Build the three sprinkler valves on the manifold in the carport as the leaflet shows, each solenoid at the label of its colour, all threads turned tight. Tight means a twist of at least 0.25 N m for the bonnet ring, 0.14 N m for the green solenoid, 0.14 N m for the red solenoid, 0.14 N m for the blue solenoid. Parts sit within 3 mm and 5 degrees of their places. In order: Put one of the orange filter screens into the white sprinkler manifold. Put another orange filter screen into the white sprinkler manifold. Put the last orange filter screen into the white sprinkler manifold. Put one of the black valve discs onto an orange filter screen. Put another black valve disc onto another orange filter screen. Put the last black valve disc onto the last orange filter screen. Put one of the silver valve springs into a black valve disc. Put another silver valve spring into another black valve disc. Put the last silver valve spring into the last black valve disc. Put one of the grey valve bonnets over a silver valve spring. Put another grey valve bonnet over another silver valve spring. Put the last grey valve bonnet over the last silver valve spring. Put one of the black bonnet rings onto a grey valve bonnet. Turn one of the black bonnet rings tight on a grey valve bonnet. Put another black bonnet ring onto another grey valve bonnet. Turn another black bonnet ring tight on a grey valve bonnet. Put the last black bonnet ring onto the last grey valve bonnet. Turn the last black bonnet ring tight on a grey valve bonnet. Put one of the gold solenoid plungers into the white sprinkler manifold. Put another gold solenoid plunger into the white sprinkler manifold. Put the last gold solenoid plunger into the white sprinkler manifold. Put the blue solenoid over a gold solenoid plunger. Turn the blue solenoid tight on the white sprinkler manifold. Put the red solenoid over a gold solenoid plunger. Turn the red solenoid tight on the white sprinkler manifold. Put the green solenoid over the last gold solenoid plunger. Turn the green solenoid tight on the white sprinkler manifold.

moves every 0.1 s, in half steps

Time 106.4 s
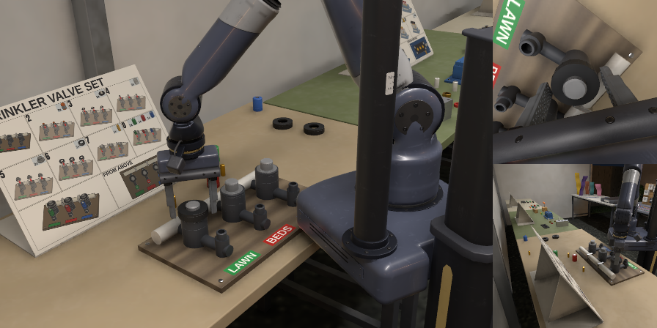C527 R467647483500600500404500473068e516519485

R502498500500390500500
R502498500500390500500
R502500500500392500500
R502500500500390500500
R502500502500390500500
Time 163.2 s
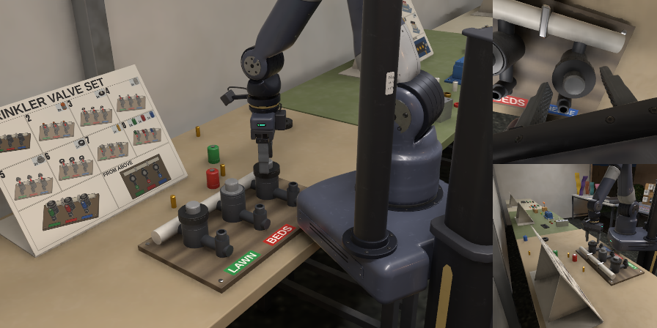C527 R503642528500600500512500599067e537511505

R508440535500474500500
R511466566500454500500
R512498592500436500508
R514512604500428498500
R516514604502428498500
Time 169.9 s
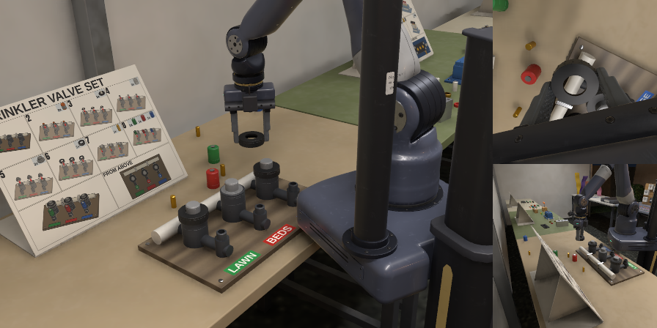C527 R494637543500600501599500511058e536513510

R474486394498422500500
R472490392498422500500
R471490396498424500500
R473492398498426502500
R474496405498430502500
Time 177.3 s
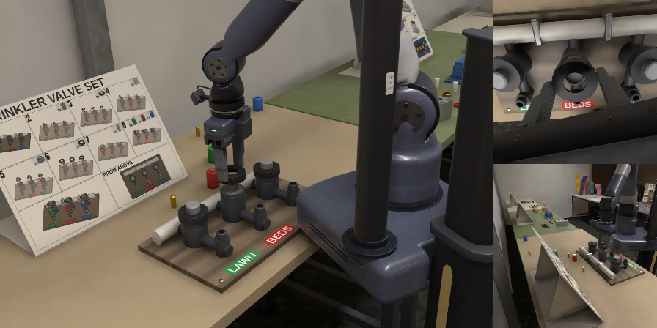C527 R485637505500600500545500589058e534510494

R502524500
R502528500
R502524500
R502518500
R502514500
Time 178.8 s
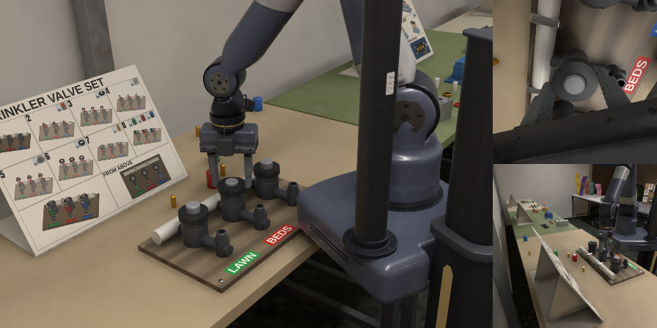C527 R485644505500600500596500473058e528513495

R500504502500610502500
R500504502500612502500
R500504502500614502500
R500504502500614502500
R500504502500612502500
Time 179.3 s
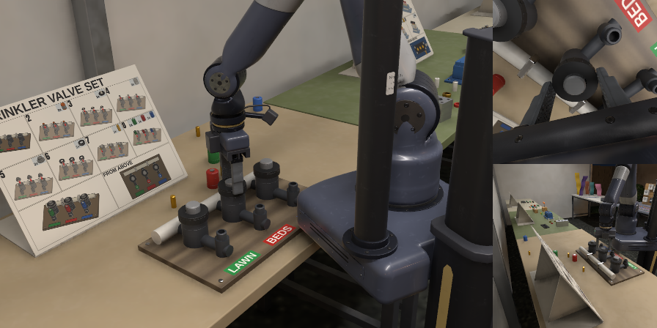C527 R485644505500600500525500403058e528513495

R500504502500610500500
R500504502500612500500
R500504502500612502500
R500504504500612502500
R500504504500612502500
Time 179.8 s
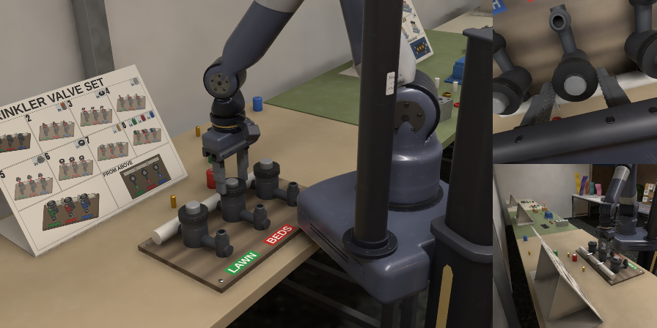C527 R485644505500600500429500430058e527513495

R500504504500610502500
R500504504500610500500
R500504504500612500500
R500504504502612502500
R502504504502612502500
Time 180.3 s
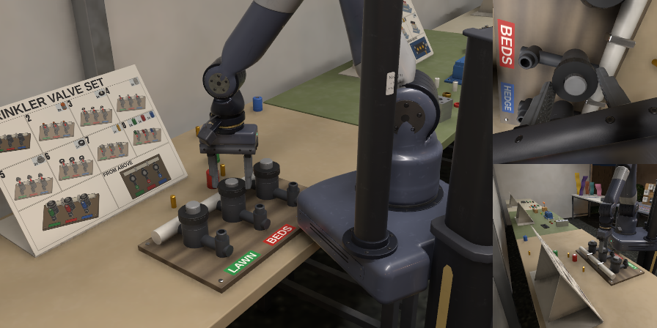C527 R485644505500600500403500525058e527513495

R502504504500614502500
R502504504500612500500
R502504504500610500500
R502504504500612500500
R502504502500604500500
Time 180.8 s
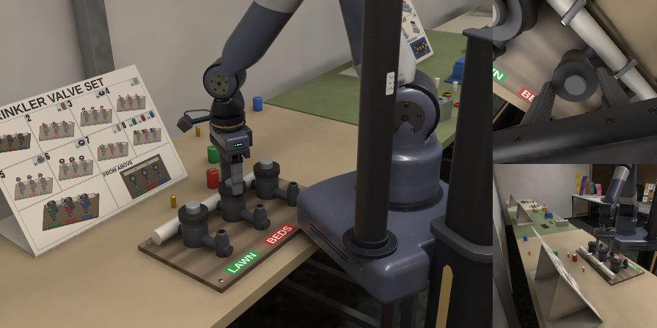C527 R485645505500600500474500596058e527513496

R502504502500564500500
hold
R502502502500504500500
hold
R502500500500500500500
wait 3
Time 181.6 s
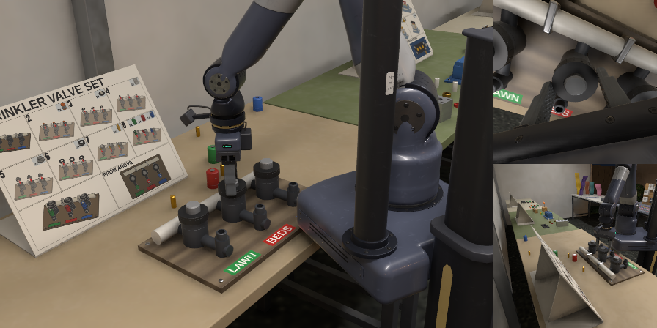C527 R485645505500600500501500600058e527513495

R502500500500500500510
R502500500500500500509
hold
hold
R502498502500498500500
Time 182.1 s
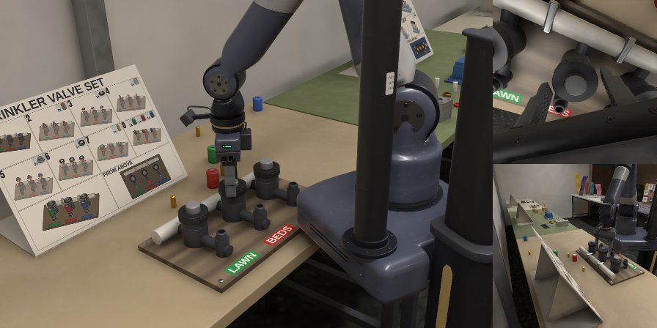C527 R485645505500600500501500600067e527513495

R502500502500464500500
R502502502500420500500
R502502500500396500500
R502500500500390500500
R502500500500390500500
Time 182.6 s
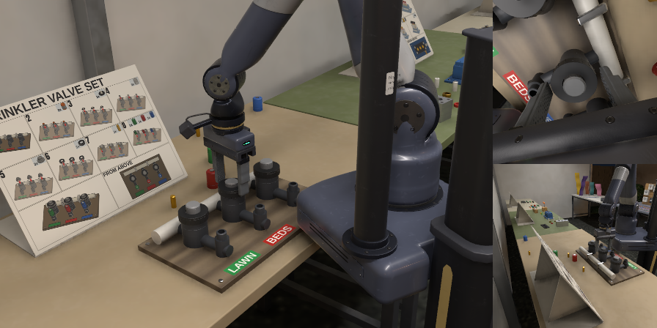C527 R485645505500600500428500569067e527514496

R502500500500392500500
R502498500500392500500
R502498500500390500500
R502498500500388500500
R502500500500392500500
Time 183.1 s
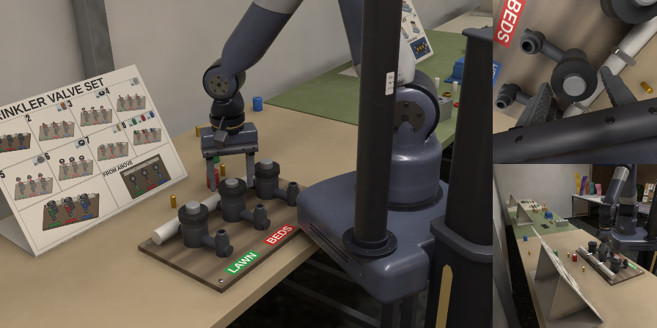C527 R485645505500600500404500473067e527514496

R502500500500392500500
R502500502500390500500
R502498502500390500500
R502498500500390500500
R502498500500392500500
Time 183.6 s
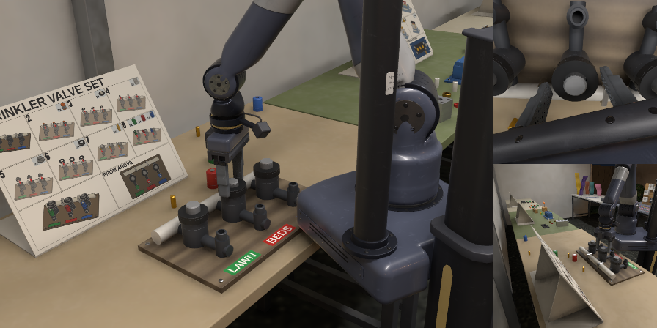C527 R485645505500600500475500403067e527514496

R502500500502390500500
R502500500502390500500
R502500500500390500500
R502498500500388500500
R502498500500392500500
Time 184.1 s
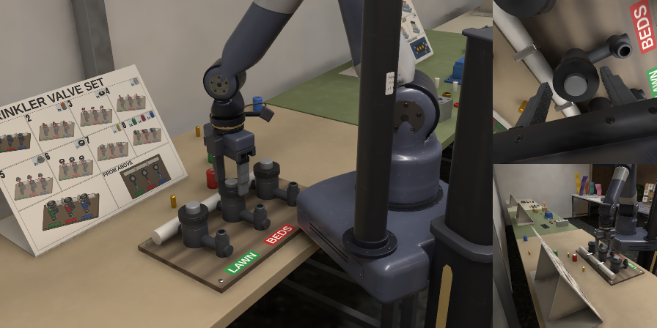C527 R485645505500600500571500430067e527514496

R502500500500390500500
R502500500502394500500
R502498500502428500500
R502498500500472500500
hold
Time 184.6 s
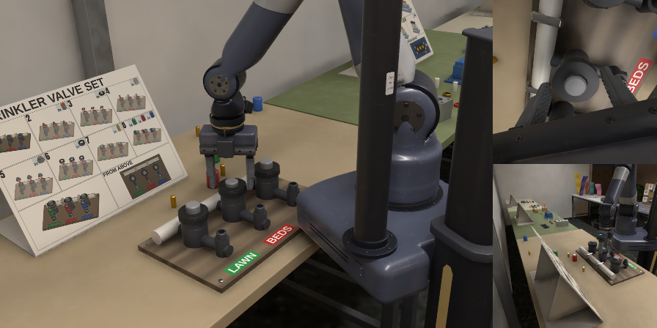C527 R485645505500600500599500486067e527513496

R502500500500500500483
hold
hold
hold
R500498502500504500500
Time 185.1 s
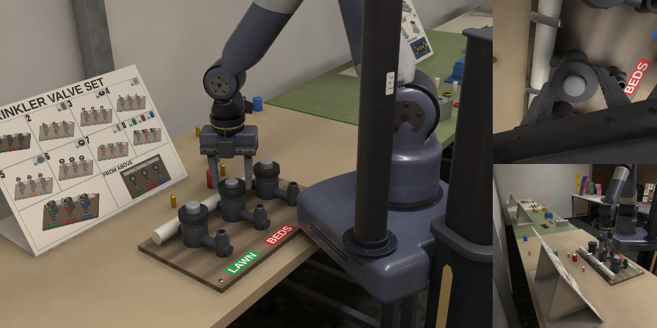C527 R485645505500600500599500486058e527514496

R500498502500538500500
R500500502500580502500
R500500502500604502500
R500500502500612502500
R500500502500612502500
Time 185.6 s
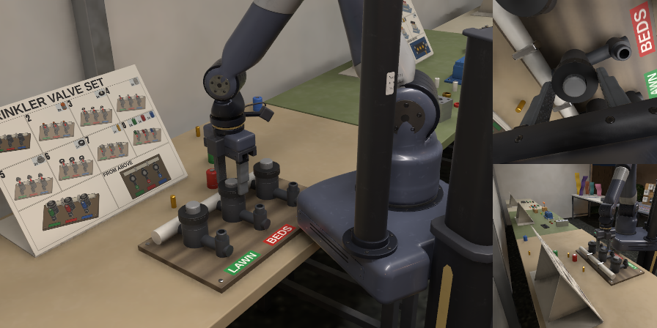C527 R485645505500600500558500418058e527514496

R500500502500612502500
R500500502500612502500
R500500502500612500500
R500500502500612500500
R500500502500612502500
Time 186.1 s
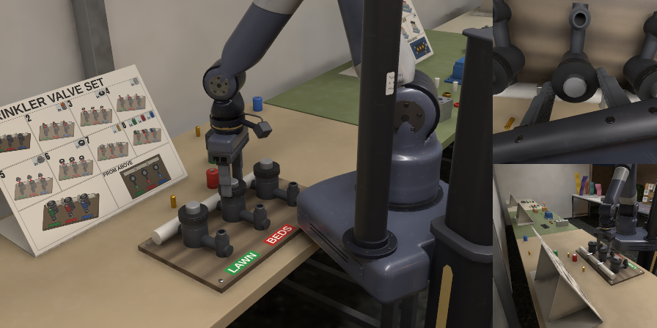C527 R485645505501600500458500409058e526514496

R500500502502612502500
R500500502500610502500
R500500504500612502500
R500500504500614500500
R500500504500614502500
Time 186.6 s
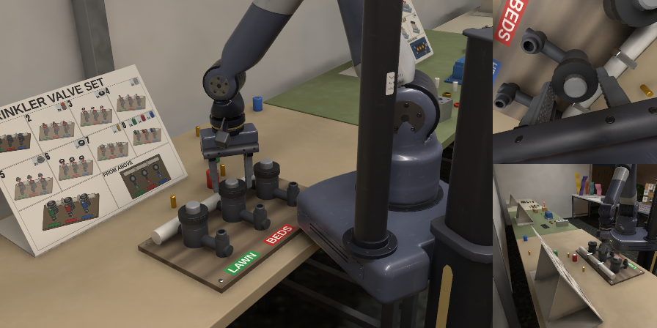C527 R485646505501600500400500491058e526514496

R500500504502612502500
R500500504502610500500
R500500504500612502500
R502500504500614502500
R502500502500612502500
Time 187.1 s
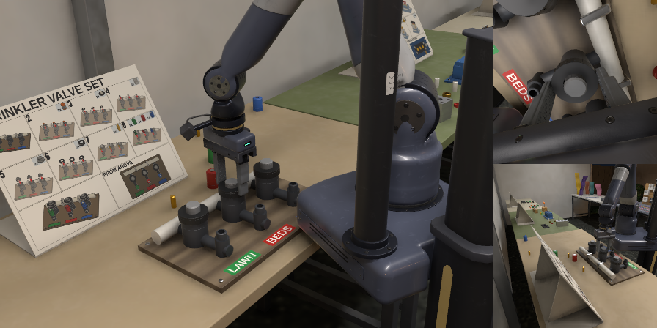C527 R485646505500600499441501581058e526514496

R502500502502612500500
R502500502500608500500
R502498502500572500500
R502498502502528500500
hold
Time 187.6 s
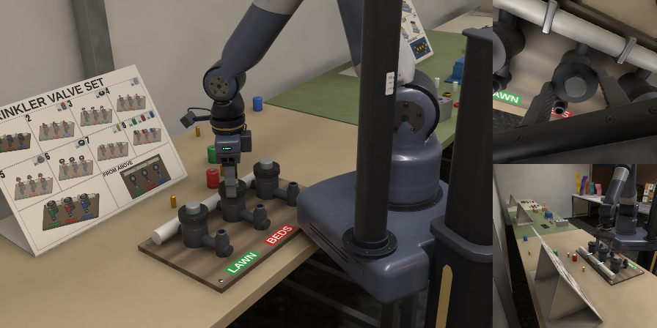C527 R485646505500600500502500600058e526514496

hold
R502498502500500500510
R502498502500500500509
hold
hold
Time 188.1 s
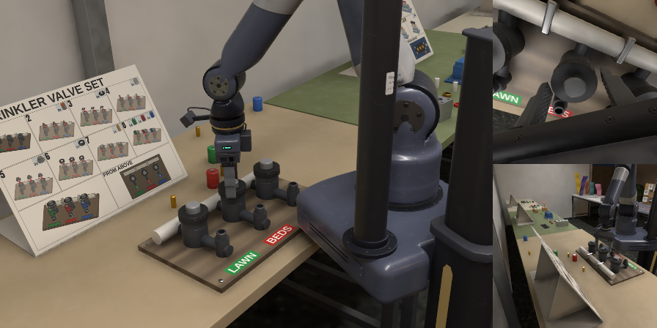C527 R485646505500600500502500600067e526514496

R502500500502496500500
R502500500502462500500
R502500500500420500500
R502498500500396500500
R502498500500390500500
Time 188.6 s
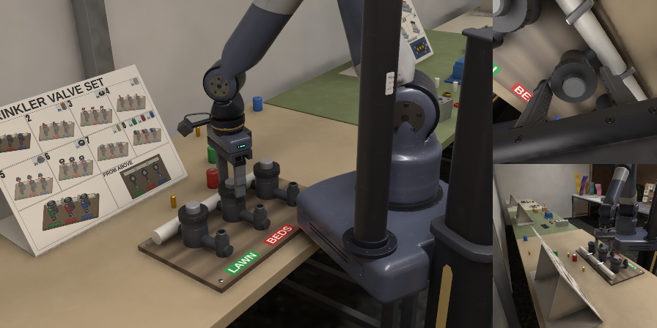C527 R485646505500600500444500583067e526514496

R502500500500392500500
R502500500500390500500
R502500500500390500500
R502498500500392500500
R502498502500392500500
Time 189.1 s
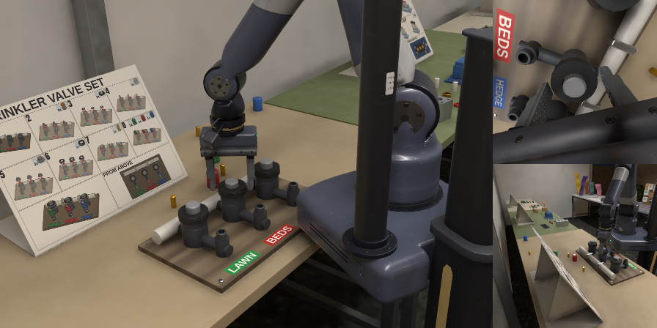C527 R485646505500600500400500494067e526514496

R502498502500390500500
R502500500500390500500
R502500500500390498500
R502500500502388498500
R502498500500388500500
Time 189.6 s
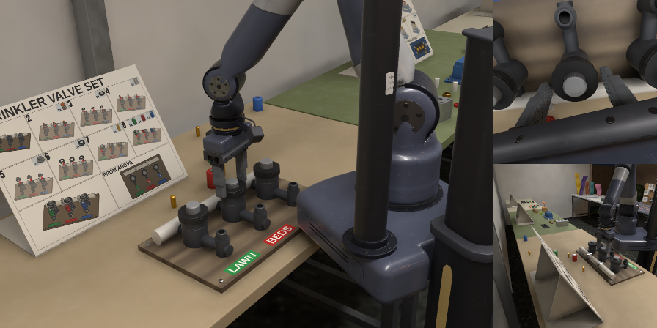C527 R485646505500600500456500410067e526514496

R502498500500390500500
R502498500500392500500
R502500500500392500500
R502500500500390500500
R502500500500390500500
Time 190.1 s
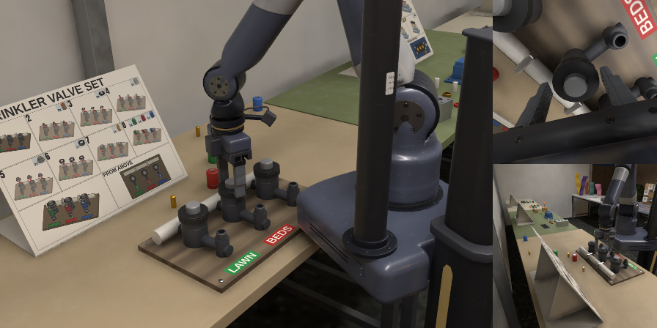C527 R485646505500600500555500416067e526514496

R502498500500388500500
R502498500502390500500
R502498500502394500500
R502500500500426500500
hold
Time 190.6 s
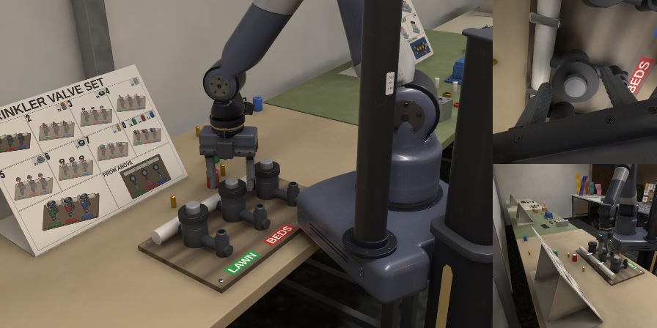C527 R485646505500600500599500486067e526514496

R502500500500496500500
R502498500500500500483
hold
hold
hold
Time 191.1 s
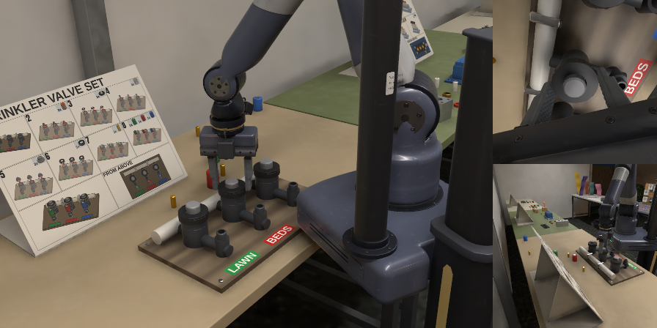C527 R485646505501600500599499486058e526514496

R500498502500504502500
R500498502500538502492
R500500502500580500500
R500500502500604502500
R500500502500612502500
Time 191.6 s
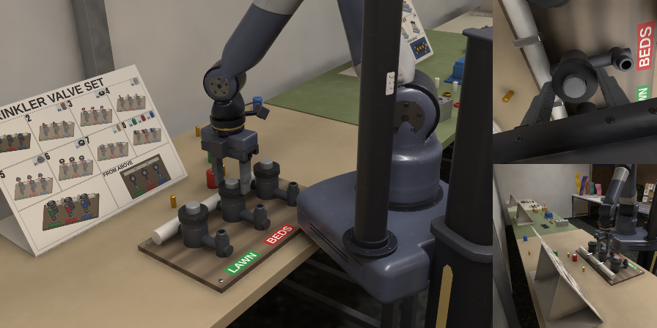C527 R485646505500600500573499432057e526514496

R500500502500614502500
R500500502500610502500
R500500502500612500500
R500500502500612500500
R500500502502614502500
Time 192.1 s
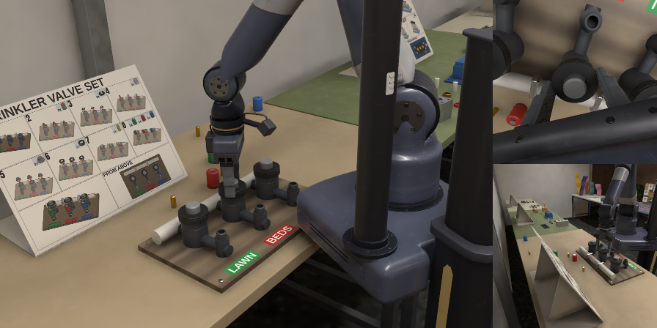C527 R485646505501600500478500402057e526514496

R500500502502612502500
R500500502500612502500
R500500504500610500500
R500500504500612500500
R500500504502612502500
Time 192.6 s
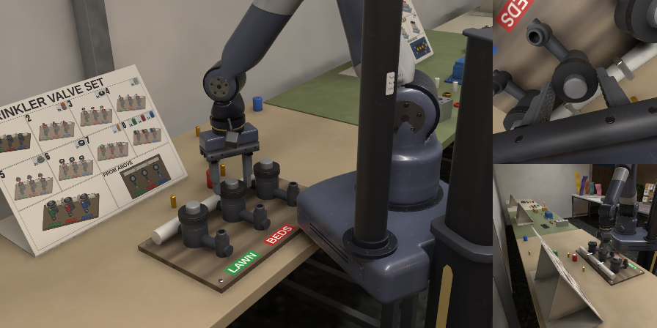C527 R485646505500600499405500470057e526514496

R500500504502612500500
R500500504500612500500
R500500504500612502500
R502500504502610500500
R502500504502612500500
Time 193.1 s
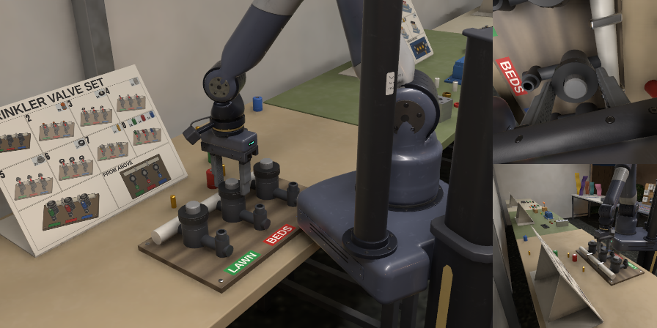C527 R485646505500600500426500567057e526514496

R502500504500612502500
R502500502500612502500
R502500502500608500500
R502500502500572500500
R502498502500528500500
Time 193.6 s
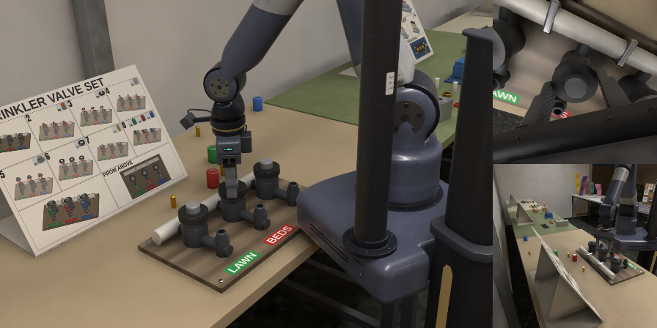C527 R485646505500600500501500600057e526514496

hold
hold
R502498502500500500510
hold
hold
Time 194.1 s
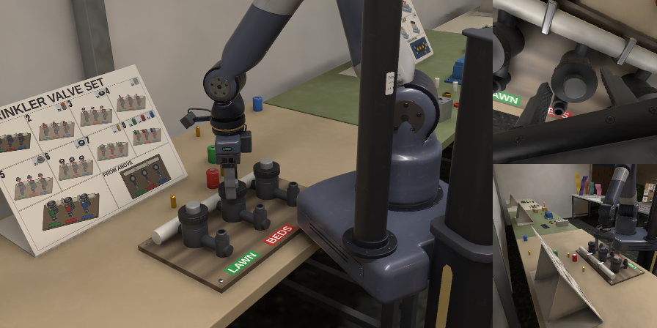C527 R485646505500600500502500600067e526514496

hold
R502500500500498500500
R502500500500478500500
R502500500500452500500
R502500500500424500500
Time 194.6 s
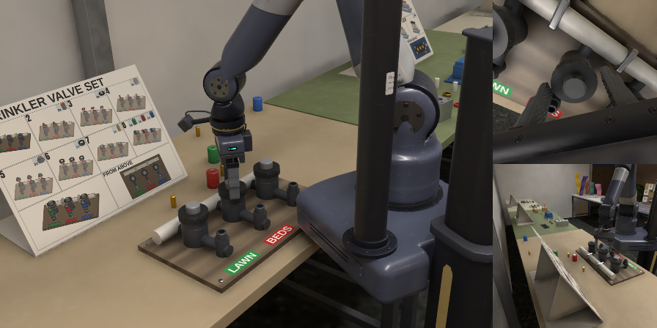C527 R485646505500600500477500597067e526514496

R502498500500404500500
R502498500500392500500
R502498500500390500500
R502500500500390500500
R502500500500390500500
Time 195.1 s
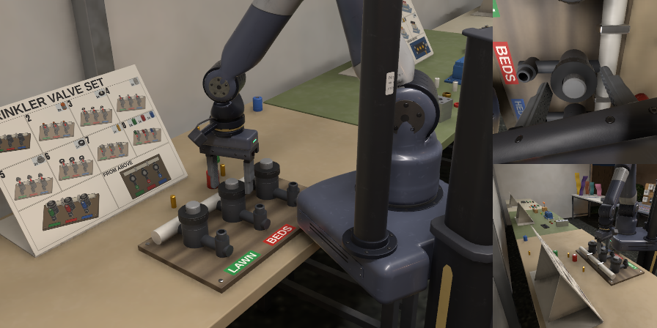C527 R485646505500600500405500531067e526514496

R502500500500392500500
R502498500500392500500
R502498500500390500500
R502500500500388500500
R502500500500390500500
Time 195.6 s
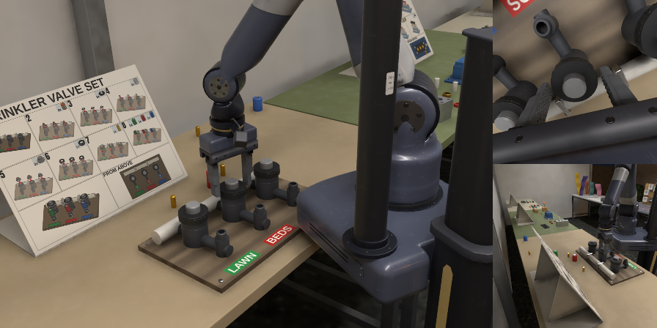C527 R485646505500600500425500434067e526514496

R502498502500390500500
R502498502500390500500
R502500500500392500500
R502500500502390500500
R502498500502388500500
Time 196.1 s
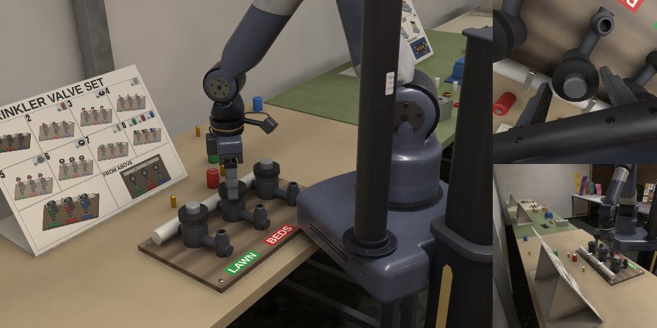C527 R485646505500600500520500402067e526514496

R502498500500388500500
R502500500500392500500
R502500500500408500500
R502498500500426500500
R502498500500456500500
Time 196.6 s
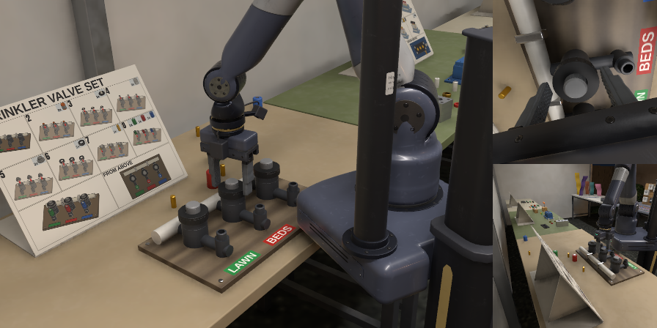C527 R485646505500600500587500450067e526514496

R502500500500484500500
R502500500
R502498500500500500483
hold
hold
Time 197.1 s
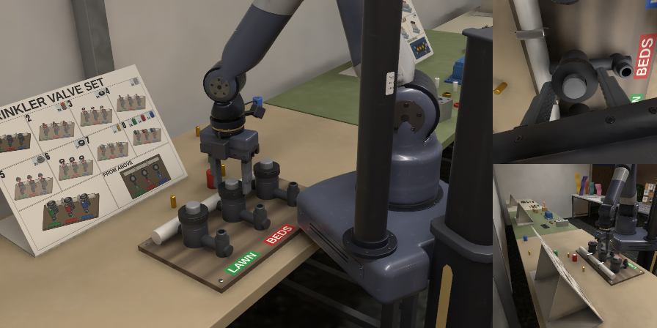C527 R485646505500600500588500453058e526514496

hold
hold
R500500502500500500491
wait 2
R500500502500544502500
R500500502500586502500
R500500502500604500500
R500500502500608500500
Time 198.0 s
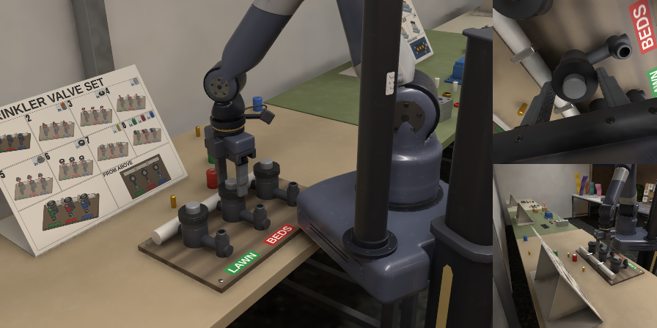C527 R485646505500600500554500416058e526514496

R500500502500612502500
R500500502500612502500
R500500502500610500500
R500500502500612500500
R500500502500612502500
